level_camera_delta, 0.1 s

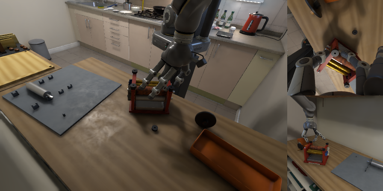R 136 317 450, 1 100 0, -84 0 -54, 35, tips 0 -30 176, 30 125 157, 0 28 178, -30 125 157. Base. Camera 480, 4 65 76, 100 -7 0

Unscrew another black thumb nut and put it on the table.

R500500500500549500501t500500500i500500500m500500500r500500500 B500500500
